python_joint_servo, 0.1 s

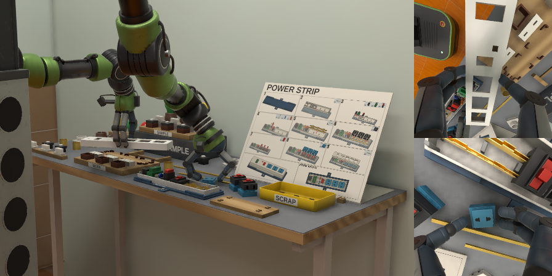R joints -9 20 51 -42 -75 -78, 564 -215 10, 0 0 -100, -17 99 0, 47, tips 0 -32 129, 12 32 131, -12 32 131. L joints -23 11 81 -24 -59 -141, 565 52 107, -1 0 -100, 99 16 -1, 51, tips 0 34 145, 12 -34 146, -12 -34 146. Torso joints 779. Base. Camera -957 -877 444, 90 40 -18, 40 -92 0
right.servo_j([-0.160, 0.347, 0.896, -0.728, -1.312, -1.360])
right.gripper.move(0.047)
right.move_thumb(0.000, -0.032, 0.129)
right.move_index(0.012, 0.032, 0.131)
right.move_middle(-0.012, 0.032, 0.131)
left.servo_j([-0.410, 0.190, 1.410, -0.416, -1.031, -2.456])
left.gripper.move(0.051)
left.move_thumb(0.000, 0.034, 0.145)
left.move_index(0.012, -0.034, 0.146)
left.move_middle(-0.012, -0.034, 0.146)
torso.move(0.779)
base.move(0.000, 0.000, 0.000)

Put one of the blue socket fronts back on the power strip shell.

right.servo_j([-0.159, 0.359, 0.851, -0.734, -1.286, -1.337])
right.move_thumb(0.000, -0.033, 0.129)
right.move_middle(-0.012, 0.032, 0.130)
left.servo_j([-0.410, 0.190, 1.412, -0.417, -1.032, -2.456])
left.gripper.move(0.037)
left.move_thumb(0.000, -0.001, 0.133)
left.move_index(0.012, -0.005, 0.136)
left.move_middle(-0.012, -0.006, 0.138)
